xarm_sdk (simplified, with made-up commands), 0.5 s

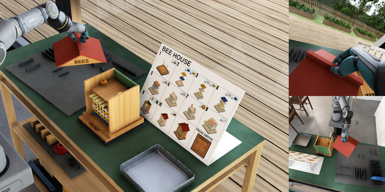R 575 200 277, 16 33 -93, 89 -45 0, 8, tips 13 28 104, 18 48 105, 2 49 105. Base. Camera -183 -1114 1131, 51 61 -60, 77 -64 1
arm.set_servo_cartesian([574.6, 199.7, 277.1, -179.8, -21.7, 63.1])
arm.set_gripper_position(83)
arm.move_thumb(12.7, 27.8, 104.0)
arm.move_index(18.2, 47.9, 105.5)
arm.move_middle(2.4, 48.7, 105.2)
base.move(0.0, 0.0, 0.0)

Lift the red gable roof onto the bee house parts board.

arm.set_servo_cartesian([578.0, 320.3, 191.9, -180.0, -21.9, 83.6])
arm.set_gripper_position(0)
arm.move_thumb(18.3, 57.9, 89.0)
arm.move_index(15.8, 25.9, 94.5)
arm.move_middle(4.4, 37.8, 99.6)
base.move(0.1, 0.0, 0.0)
